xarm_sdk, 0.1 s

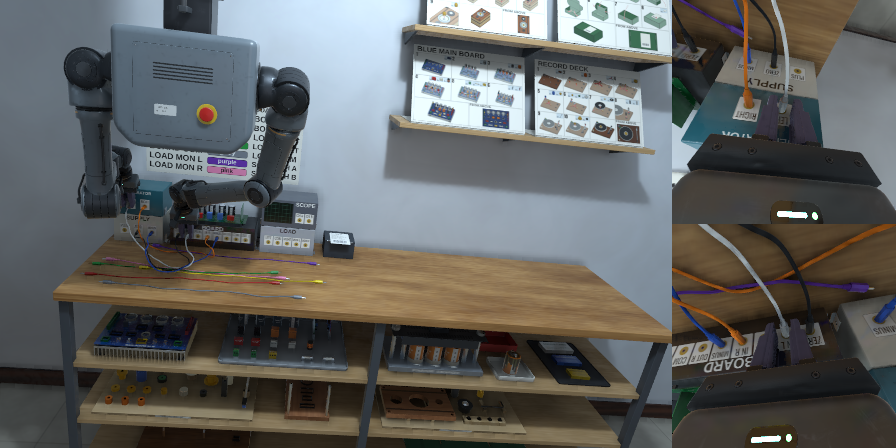R 475 91 862, 43 -1 -91, 3 100 0, 20. L 480 302 963, 42 -1 -91, 2 100 0, 20. Base. Camera -1291 -240 1549, 94 -12 -32, -9 -99 11
right.set_servo_cartesian([474.5, 91.3, 862.1, 180.0, 25.2, 178.4])
right.set_gripper_position(181)
left.set_servo_cartesian([479.7, 302.4, 963.1, 179.8, 25.1, 178.6])
left.set_gripper_position(181)
base.move(0.0, 0.0, 0.0)

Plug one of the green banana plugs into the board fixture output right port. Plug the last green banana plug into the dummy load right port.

right.set_servo_cartesian([454.0, 87.8, 879.7, 179.9, 25.2, 175.2])
left.set_servo_cartesian([458.6, 302.6, 978.3, 179.8, 25.1, 182.7])
base.move(0.1, 0.0, 0.0)
